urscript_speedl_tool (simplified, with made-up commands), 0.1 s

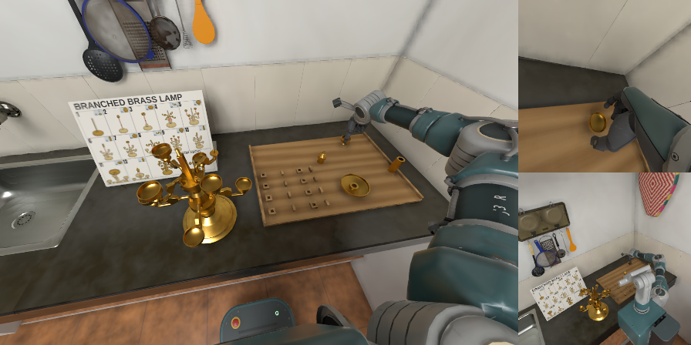R 389 481 615, -1 100 1, 49 0 87, 42, tips 15 7 124, 15 85 126, 6 44 74, -10 40 66, -21 39 59. Base. Head -10 50. Camera 543, 0 77 64, 100 0 0

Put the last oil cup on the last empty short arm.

speedl(in_tool([0.000, -0.004, 0.031, 0.00, 0.00, 0.00]), a=5)
rq_move(154)
set_thumb([0.000, 0.055, 0.000])
set_index([-0.002, -0.050, 0.001])
set_middle([0.000, 0.000, 0.000])
set_ring([0.000, 0.000, 0.000])
set_little([0.000, 0.000, 0.000])
set_base([0.000, 0.000, 0.00])
set_head([0.00, 0.00])
